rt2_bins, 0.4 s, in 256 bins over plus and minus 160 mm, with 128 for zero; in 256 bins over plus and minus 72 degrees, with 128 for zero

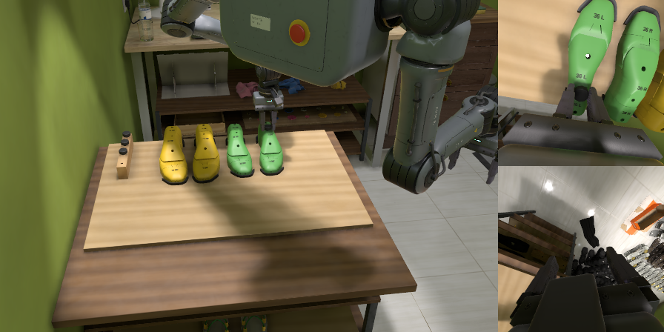R 425 -277 162, 0 0 -100, 0 -100 0, 94. L 318 368 106, 0 0 -100, -78 63 0, 26. Base. Camera -768 -568 892, 61 57 -55, 68 -73 -1

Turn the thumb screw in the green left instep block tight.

0 128 128 128 128 128 128 0 128 128 128 128 128 53 255 128 128 128
